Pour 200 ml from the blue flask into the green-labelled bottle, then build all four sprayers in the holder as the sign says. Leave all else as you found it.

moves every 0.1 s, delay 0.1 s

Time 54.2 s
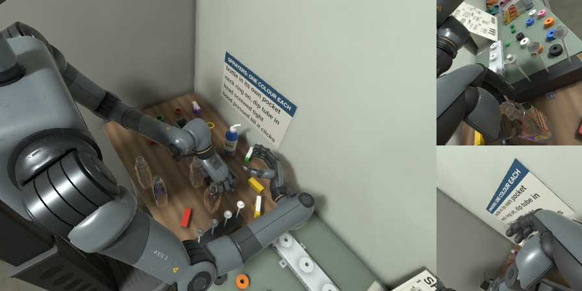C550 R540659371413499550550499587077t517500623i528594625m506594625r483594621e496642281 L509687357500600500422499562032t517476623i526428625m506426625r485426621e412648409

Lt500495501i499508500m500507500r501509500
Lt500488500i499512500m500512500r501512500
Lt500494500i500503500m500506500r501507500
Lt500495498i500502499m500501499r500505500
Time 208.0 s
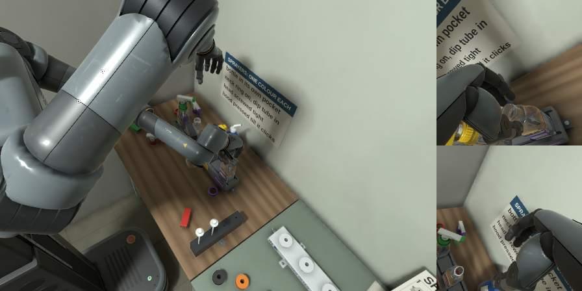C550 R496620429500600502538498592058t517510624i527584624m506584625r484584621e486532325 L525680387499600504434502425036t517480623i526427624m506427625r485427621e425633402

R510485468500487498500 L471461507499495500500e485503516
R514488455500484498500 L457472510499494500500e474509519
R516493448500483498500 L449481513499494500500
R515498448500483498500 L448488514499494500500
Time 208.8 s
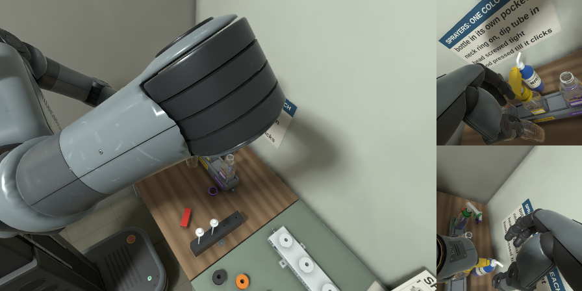C550 R507616395506600504496496600058t517510624i527584624m506584625r484584621e501532287 L491660396500600501445501416039t517481623i526426624m506426625r485425621e401640415

R509546471500482498500e519532482 L460510511500494500500
R507550478500482497500 L474514508499496500500
R506551483501482497500 L488510504
R505553485501483498500 L497504501500499501500
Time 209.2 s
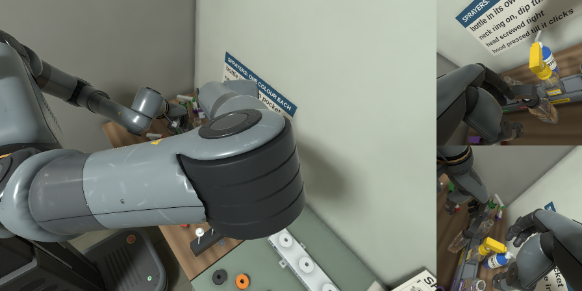C550 R510634382509599506470497595058t517510624i527584624m506584625r484584621e509546278 L474663401501600500452501413039t517481623i526426624m506426625r485425621e385642418

R504554487501483498500e514539501
R503554489501482497500e512540503
R502553492502482497500e511545506 L499500500
R501554494502482498500e508546505
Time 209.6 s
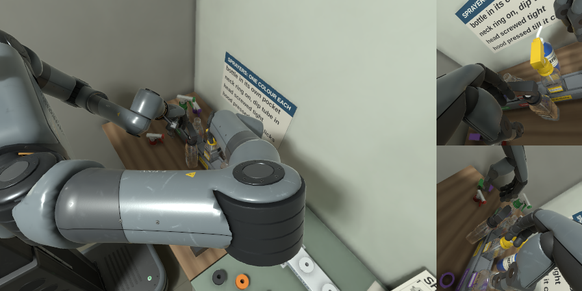C550 R513657376510599510446497584058t517510624i527584624m506584625r484584621e515563278 L473664401500600501452500412039t517481623i526426624m506426625r485425621e384643418

R501554495502482498500e505546508
R501554495502482498500e502546510
R501553496502482498500e499546512
R500554497503482498500e496546515
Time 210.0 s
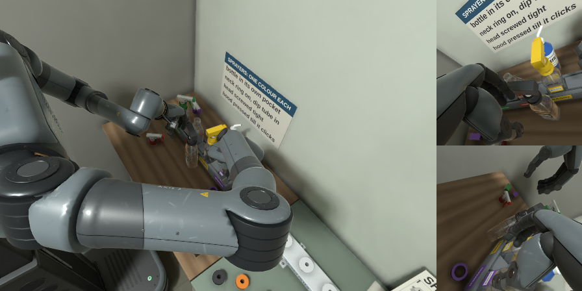C550 R513681374509598515426497567058t517510624i527584624m506584625r484584621e517583282 L473664401500600500452500412039t517481623i526426624m506426625r485425621e384642418

R500553498503483498500
R500550499502484498500
R500542499501489498500
R500529499501494499500
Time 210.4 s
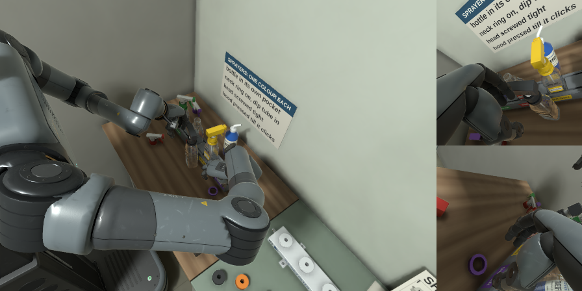C550 R513704374507598521411496545058t517510624i527584624m506584625r484584621e514603289 L473664401500600500452500412039t517481623i526426624m506426625r485425621e384643418

R500514499501498499500
R500504500
hold
hold
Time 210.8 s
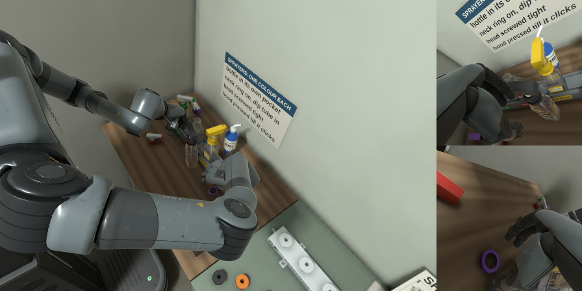C550 R513712373507597522409497541058t517510624i527584624m506584625r484584621e512610291 L473664401500600500452500412039t517481623i526426624m506426625r485425621e384643418

hold
hold
hold
R500499501
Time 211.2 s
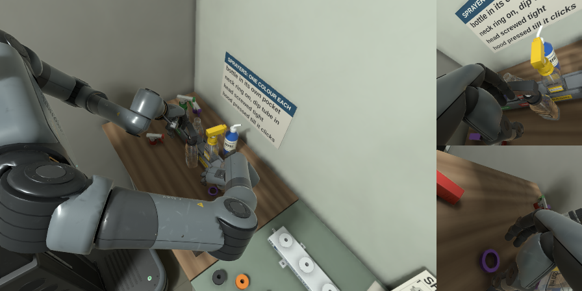C550 R513712373507597522409497541058t517510624i527584624m506584625r484584621e512610291 L473664401500600500452500412039t517481623i526426624m506426625r485425621e384643418

hold
hold
hold
R500506499
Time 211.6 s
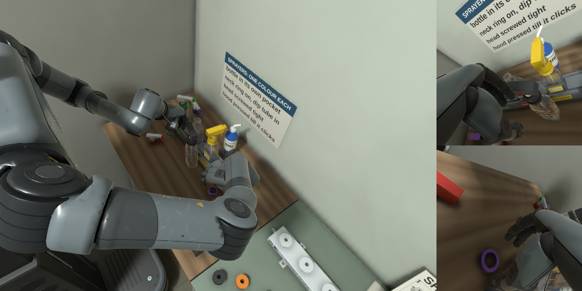C550 R513711374507597522409497541058t517510624i527584624m506584625r484584621e512610292 L473664401500600500452500412039t517481623i526426624m506426625r485425621e384643418

R499513499e497506507
R499518500
R500519501499500499500t500503500i500497500m500497500r500497500
R499518500t500504500m500499500
